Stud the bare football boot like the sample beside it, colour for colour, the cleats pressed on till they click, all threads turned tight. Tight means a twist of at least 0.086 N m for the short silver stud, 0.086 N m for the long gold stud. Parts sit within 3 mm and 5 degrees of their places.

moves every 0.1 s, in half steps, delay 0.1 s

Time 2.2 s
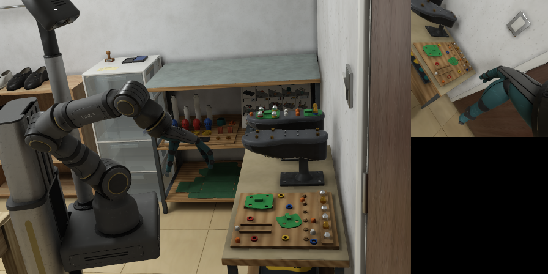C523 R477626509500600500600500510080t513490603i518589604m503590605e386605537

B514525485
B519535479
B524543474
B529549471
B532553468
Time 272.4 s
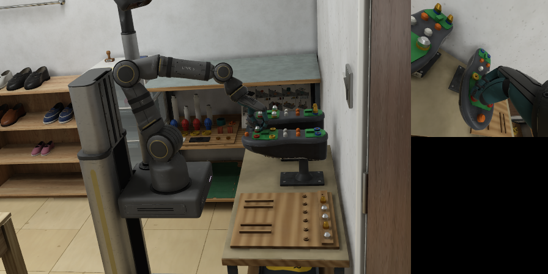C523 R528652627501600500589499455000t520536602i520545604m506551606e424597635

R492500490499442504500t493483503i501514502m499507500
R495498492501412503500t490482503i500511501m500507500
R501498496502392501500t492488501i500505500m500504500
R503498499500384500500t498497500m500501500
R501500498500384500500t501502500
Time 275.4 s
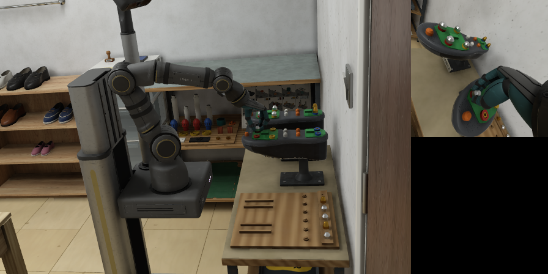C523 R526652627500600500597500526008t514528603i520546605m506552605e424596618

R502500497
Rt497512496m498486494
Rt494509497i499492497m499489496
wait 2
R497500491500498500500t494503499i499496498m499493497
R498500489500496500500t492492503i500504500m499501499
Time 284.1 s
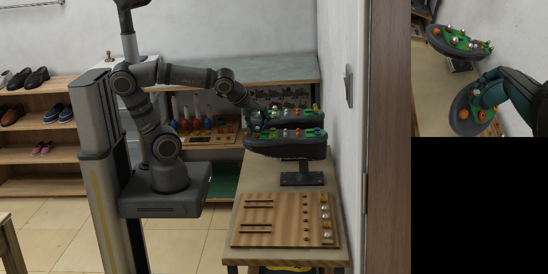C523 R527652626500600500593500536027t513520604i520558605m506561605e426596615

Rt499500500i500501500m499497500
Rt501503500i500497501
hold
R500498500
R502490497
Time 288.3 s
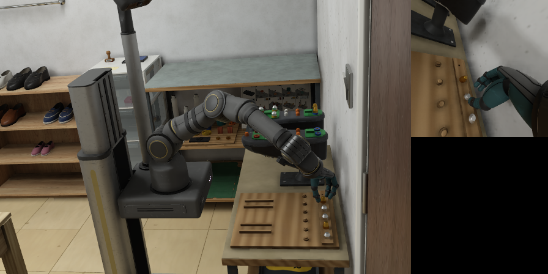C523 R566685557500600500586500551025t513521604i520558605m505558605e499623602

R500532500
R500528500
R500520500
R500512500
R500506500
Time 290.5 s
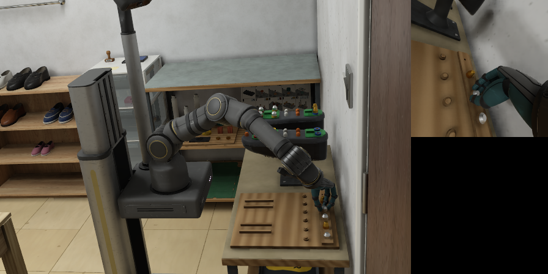C523 R566692557500600500586500551011t513527604i520549605m505552605e500625601

hold
hold
R500492500
R498482499
R496466502
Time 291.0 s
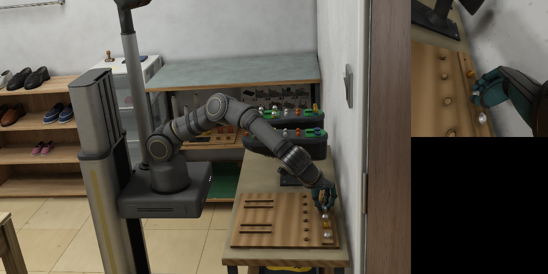C523 R566691557500600500586500551011t513526604i520548606m506551605e499624601

R491454511500496500500e493480514
R479440529500486500500
R467428547500474500500
R456424564502464501500
R449424572502460501500
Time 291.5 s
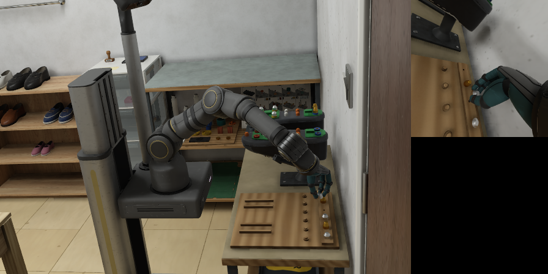C523 R562679563500600499580500559011t513526604i520548606m506551605e495616607

R443426577502458501500
R441426579500458500500
R441426579502458501500
R443426580502458501500
R443428580501458503500
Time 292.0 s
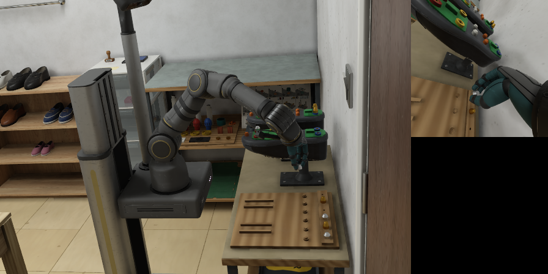C523 R549662580501600500558500582011t513526604i520548606m506551605e484603615

R442428582501458503500
R440430580502458501500
R439434582502458501500
R437442586500456500500t502509498
R438452588500458500500
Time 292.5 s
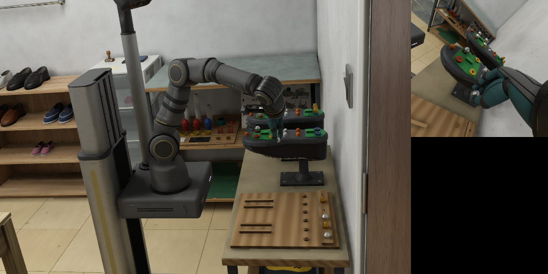C523 R536647598500600500529500596011t513526604i520548606m506551605e468595620

R442478582501464503500
R451506568501474503500
R466526545
R482530524500494500500
R495522508
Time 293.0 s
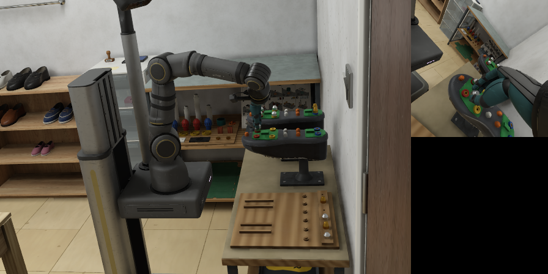C523 R525646614500600500508500600011t514526604i520548606m506551605e456592621

hold
hold
R501500498
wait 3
R501504498
R500508500
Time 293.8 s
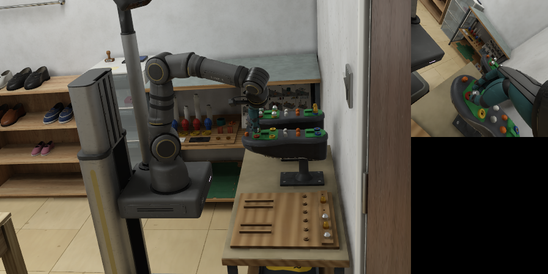C523 R525648614500600500508500600011t514526604i520548606m506551605e456592621

R500510500
R500510500
R501508498
R503508499
R503506502
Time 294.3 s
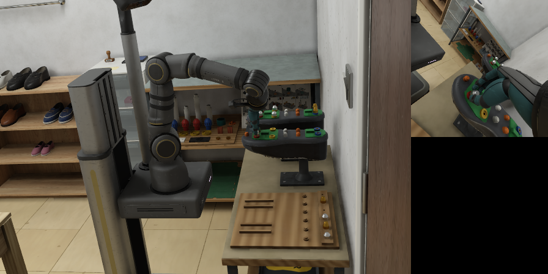C523 R525650614500600500508500600011t514526604i520548606m506551605e456592621

R503504502
R502504501
hold
R501504498
hold
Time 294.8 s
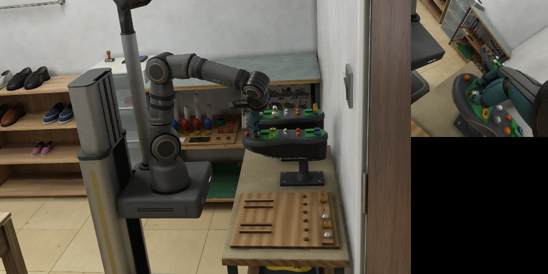C523 R525651615500600500508500600011t514526604i520548606m506551605e456592621

R501502498500508500500
R501502498500520500500
R501502498500558500500
R502502497500594500500
R502502497500620500500e374508480
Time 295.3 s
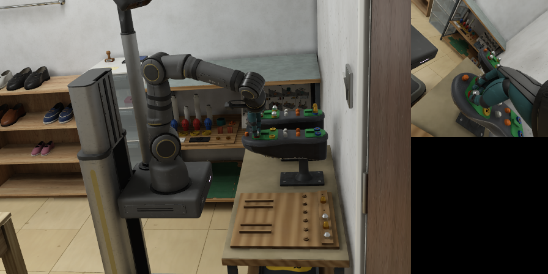C523 R525651615500600499537501593011t514526604i520548606m506551605e447592620

R502502497500630500500
R502502497501632498500t500508497
R501502496499632497500
R499500497498630499500
R499500497498630499500
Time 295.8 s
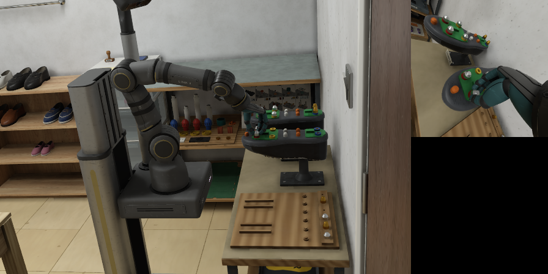C523 R525651615499600500598501519011t514527604i520549606m506552605e424596624

R501500498500632500500
R501498496498632499500
R501500496500632500500
R499498497498632499500e557498559
R499498497498632499500
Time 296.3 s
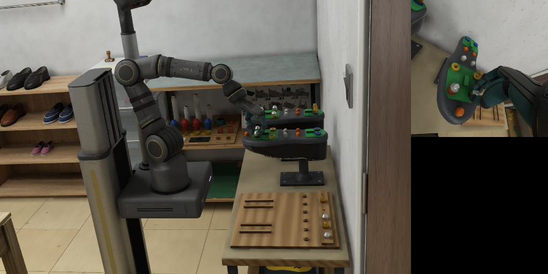C523 R525651615499600501568501427011t513527604i521549606m506552605e428598646

R499496497498624499500
R499496497498586499500
R499494497500544500500
hold
hold
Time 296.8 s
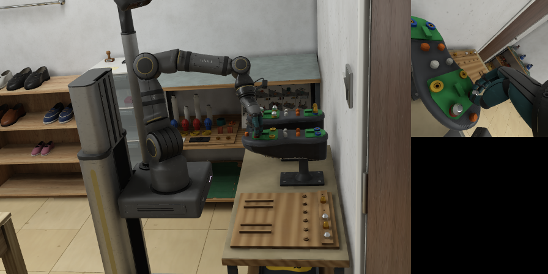C523 R525650615500600500516500401010t514528603i520549606m506551605e440596647

Rt500506499
Rt499502500i499496498m499497499
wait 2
Rt500504499
R500498500
Ri499498500
Rt499503499
hold
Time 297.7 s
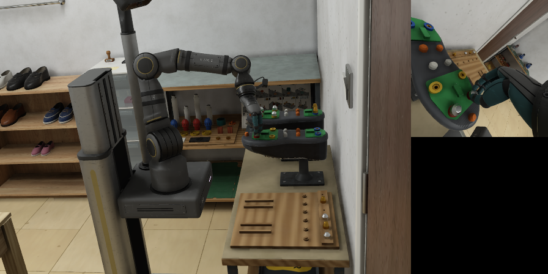C523 R525650615500600500516500401007t513529603i520547605m505550605e440596647

Ri500497499m500496498
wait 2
Rt500501500i499499500m500498499
R500500500500492500500t500501500i499500500m500501500
R501502498499458502500t500499500i500501500
R499502497499420502500t500498500i500502500m500502500
R499504497500396500500t500497500i500503500m500503500
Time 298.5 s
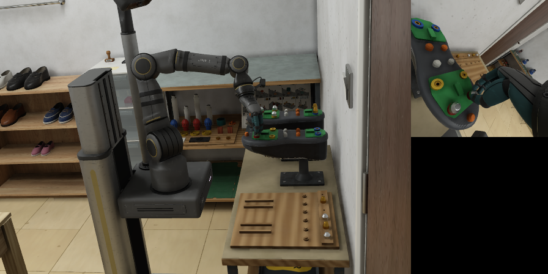C523 R525650615500600500530500405008t513528604i520548605m505551605e438596647

R498502499503386499500t500497500i500503500m500504500
R501504498500384500500t500496500i500503500
R501502498500384500500t500498500i500502500
R501502498500384500500t500501500
R501502496500384500500
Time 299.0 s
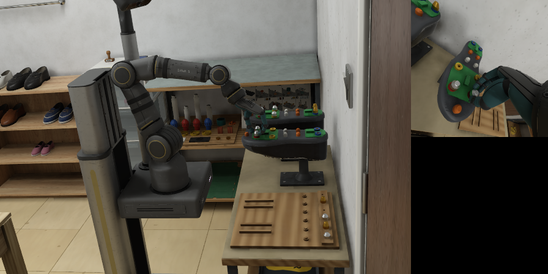C523 R525650615500600500596500471017t513524604i520553605m505555605e422597633

R501504496500382500500t500500501i500503500m500501500
R501504496500382500500t500498501
R502502497500382500500
R502502497500384500500t500498500
R502502497501384498500
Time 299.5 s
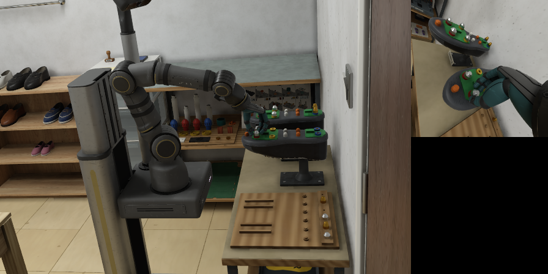C523 R525651615499600500582501558019t513524604i520556605m505556605e430595614

R502502497501384498500t500503500i500497500m501498500
R502502497501382498500t500505500i500494500m501496500
R504502498499390497500
R503500499501424498500t499504500i500494500m500496500
R500500500500470500500t499501499i500498499m499500500
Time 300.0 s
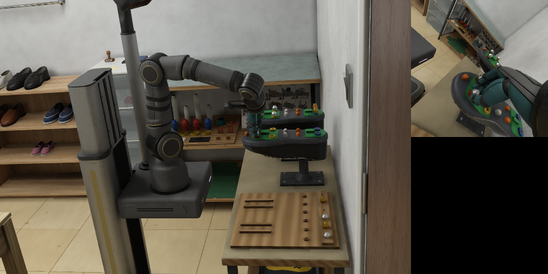C523 R525651614500600500512500599013t513526605i520551606m506552605e455592621

R499500497500534500500t500506498i499497498m499499499
R499502497499588502500t500509497i499496498m500498499
R498500499500620500500
R500498500500632500500
R500498500498634499500t502507498i499495499m500497499
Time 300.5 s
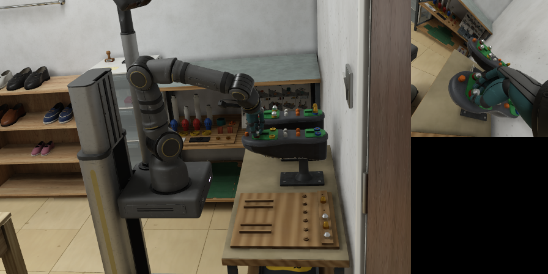C523 R525652614499600500566501575011t512528604i520551605m506552605e436594612

R502498501498634499500
R502498501499634497500
R503500499499634497500
R503500499501634498500
R503500499500634500500
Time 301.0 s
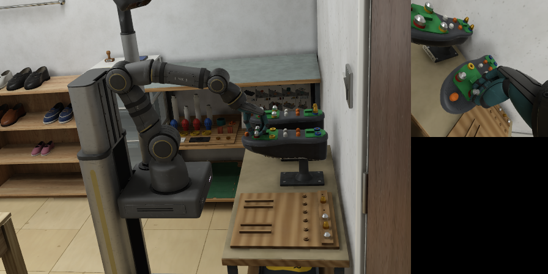C523 R525651614499600500598500481011t512527604i521551606m506552605e422597629

R503500499500634500500
R503500499500634500500t503507498e562500584
R503500499499634497500
R503500499499626497500t502505499i499496499m500498499
R501500498499588497500t500502500i500499500m500499500
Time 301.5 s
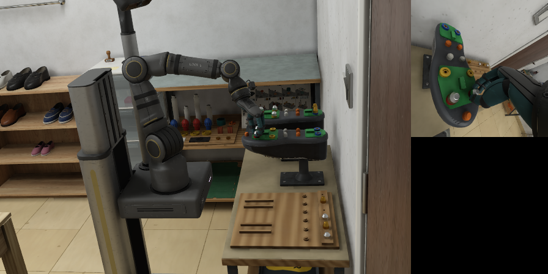C523 R525652615500600500535500406012t513527604i520551606m505552605e436597646

R501500498500536500500t499500500i500501500m500501500
R501498498500466500500t500499500i500502500m500502500
R501498498502412501500t500499500i500503500m500503500
R501498498502378501500t500498500i500503500m500503500
R499498497500368500500
